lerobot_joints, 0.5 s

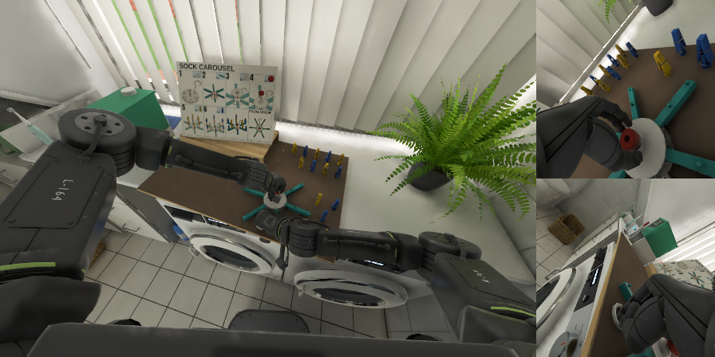R joints 45 35 -86 123 5 -52 36, 400 30 24, 35 9 -93, 47 85 26, 0, tips 18 37 68, 15 40 104, 5 37 62, -9 34 56, -19 33 50. L joints 95 22 -121 104 47 -41 72, 504 -10 61, -1 1 -100, -81 59 1, 34, tips 12 -16 104, 20 -62 105, 5 -63 105, -8 -33 55, -18 -33 50. Torso joints 804. Base. Head 2 49. Camera 132 3 581, 65 3 -76, 4 -100 0
{"right_j1.pos": 44.7, "right_j2.pos": 35.3, "right_j3.pos": -86.3, "right_j4.pos": 122.6, "right_j5.pos": 5.5, "right_j6.pos": -51.8, "right_j7.pos": 36.3, "right_grip.pos": 0, "right_thumb_x.pos": 17.8, "right_thumb_y.pos": 37.3, "right_thumb_z.pos": 67.7, "right_index_x.pos": 14.5, "right_index_y.pos": 39.8, "right_index_z.pos": 104.5, "right_middle_x.pos": 4.8, "right_middle_y.pos": 36.5, "right_middle_z.pos": 62.5, "right_ring_x.pos": -8.6, "right_ring_y.pos": 34.0, "right_ring_z.pos": 55.6, "right_little_x.pos": -18.8, "right_little_y.pos": 32.6, "right_little_z.pos": 50.3, "left_j1.pos": 95.0, "left_j2.pos": 21.8, "left_j3.pos": -121.2, "left_j4.pos": 103.6, "left_j5.pos": 47.3, "left_j6.pos": -40.5, "left_j7.pos": 71.9, "left_grip.pos": 42, "left_thumb_x.pos": 12.3, "left_thumb_y.pos": -15.8, "left_thumb_z.pos": 104.3, "left_index_x.pos": 20.0, "left_index_y.pos": -62.3, "left_index_z.pos": 105.2, "left_middle_x.pos": 4.9, "left_middle_y.pos": -62.7, "left_middle_z.pos": 104.9, "left_ring_x.pos": -8.0, "left_ring_y.pos": -33.3, "left_ring_z.pos": 55.2, "left_little_x.pos": -17.7, "left_little_y.pos": -32.7, "left_little_z.pos": 50.0, "t1.pos": 804.3, "forward.pos": 0.0, "left.pos": 0.0, "turn_left.pos": 0.0, "pan.pos": 2.2, "tilt.pos": 49.3}

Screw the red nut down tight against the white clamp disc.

{"right_j1.pos": 44.7, "right_j2.pos": 35.2, "right_j3.pos": -86.3, "right_j4.pos": 122.7, "right_j5.pos": 5.5, "right_j6.pos": -51.9, "right_j7.pos": 36.3, "right_grip.pos": 0, "right_thumb_x.pos": 17.4, "right_thumb_y.pos": 36.9, "right_thumb_z.pos": 67.0, "right_index_x.pos": 14.5, "right_index_y.pos": 40.7, "right_index_z.pos": 104.5, "right_middle_x.pos": 4.8, "right_middle_y.pos": 36.5, "right_middle_z.pos": 62.4, "right_ring_x.pos": -8.6, "right_ring_y.pos": 34.0, "right_ring_z.pos": 55.5, "right_little_x.pos": -18.5, "right_little_y.pos": 32.6, "right_little_z.pos": 50.6, "left_j1.pos": 91.8, "left_j2.pos": 13.5, "left_j3.pos": -116.8, "left_j4.pos": 103.0, "left_j5.pos": 46.1, "left_j6.pos": -71.8, "left_j7.pos": 109.6, "left_grip.pos": 30, "left_thumb_x.pos": 12.3, "left_thumb_y.pos": -20.8, "left_thumb_z.pos": 104.3, "left_index_x.pos": 20.0, "left_index_y.pos": -56.2, "left_index_z.pos": 105.2, "left_middle_x.pos": 4.9, "left_middle_y.pos": -58.7, "left_middle_z.pos": 104.9, "left_ring_x.pos": -8.0, "left_ring_y.pos": -33.3, "left_ring_z.pos": 55.2, "left_little_x.pos": -17.5, "left_little_y.pos": -32.7, "left_little_z.pos": 50.1, "t1.pos": 803.8, "forward.pos": 0.1, "left.pos": 0.2, "turn_left.pos": 0.0, "pan.pos": 2.2, "tilt.pos": 49.2}
